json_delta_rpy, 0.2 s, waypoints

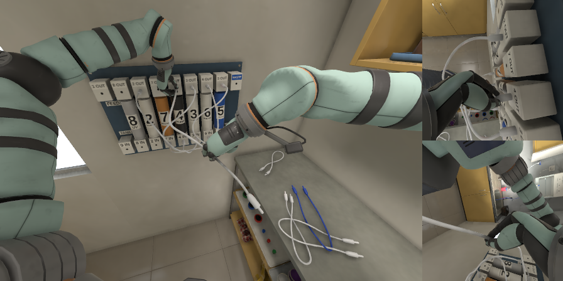R 315 111 1286, 35 38 -86, -74 67 0, 0, tips 8 35 104, 15 38 104, 6 38 53. L 565 359 1362, 82 -5 -57, 51 -38 77, 1, tips 10 -33 104, 17 -49 106, 3 -44 105. Base. Head 20 34. Camera 79 27 1512, 77 28 -58, 34 -94 -1

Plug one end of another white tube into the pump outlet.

{"right": {"position": {"x": 4.4, "y": 1.6, "z": -1.3}, "rotation": {"roll": -0.1, "pitch": 0.2, "yaw": 0.0}, "thumb": {"thumb_x": 7.5, "thumb_y": 26.3, "thumb_z": -12.3}, "index": {"index_x": 5.1, "index_y": -23.3, "index_z": -14.7}, "middle": {"middle_x": 0.0, "middle_y": 0.0, "middle_z": -0.1}}, "left": {"position": {"x": 11.8, "y": 5.3, "z": -4.0}, "rotation": {"roll": 0.2, "pitch": -0.2, "yaw": 0.2}, "grip": 0.00, "thumb": {"thumb_x": 3.7, "thumb_y": -6.8, "thumb_z": -1.9}, "index": {"index_x": -0.2, "index_y": 7.4, "index_z": -2.2}, "middle": {"middle_x": 0.7, "middle_y": 4.3, "middle_z": -0.7}}, "base": {"forward": -0.1, "left": -0.1, "turn_left": 0.0}}
